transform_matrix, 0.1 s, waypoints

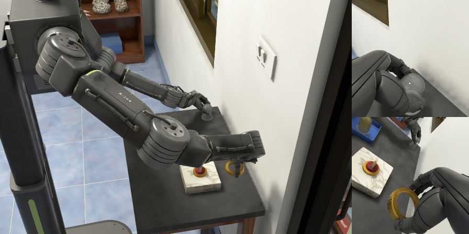R 528 -249 159, 0 0 -100, 23 97 0, 49, tips 12 9 104, 18 71 105, 4 70 105, -11 63 102, -23 65 92. L 585 201 42, 66 -28 -70, -39 -92 0, 33, tips 13 -16 104, 17 -60 105, 3 -62 105, -11 -58 103, -23 -59 92. Base. Camera 127 -1109 1088, 19 76 -62, 97 -24 0
right matrix: -0.974 0.226 0.003 0.528 0.226 0.974 -0.003 -0.249 -0.004 -0.002 -1.000 0.159; gripper: 0.049; thumb: 0.012 0.009 0.104; index: 0.018 0.071 0.105; middle: 0.004 0.070 0.105; ring: -0.011 0.063 0.102; little: -0.023 0.065 0.092
left matrix: 0.645 -0.390 0.657 0.585 -0.275 -0.921 -0.276 0.201 0.713 -0.003 -0.702 0.042; gripper: 0.033; thumb: 0.013 -0.016 0.104; index: 0.017 -0.060 0.105; middle: 0.003 -0.062 0.105; ring: -0.011 -0.058 0.103; little: -0.023 -0.059 0.092
base: 0.000 0.000 0.000

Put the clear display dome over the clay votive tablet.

right matrix: -0.974 0.226 0.003 0.528 0.226 0.974 -0.002 -0.250 -0.004 -0.001 -1.000 0.159; gripper: 0.034; thumb: 0.014 0.044 0.096; index: 0.017 0.050 0.102; middle: 0.005 0.057 0.102; ring: -0.010 0.060 0.102
left matrix: 0.647 -0.393 0.654 0.585 -0.279 -0.920 -0.277 0.201 0.710 -0.003 -0.704 0.071; gripper: 0.018; thumb: 0.014 -0.037 0.099; index: 0.017 -0.048 0.102; middle: 0.004 -0.054 0.103; ring: -0.010 -0.054 0.102; little: -0.023 -0.057 0.092
base: 0.000 -0.001 0.000
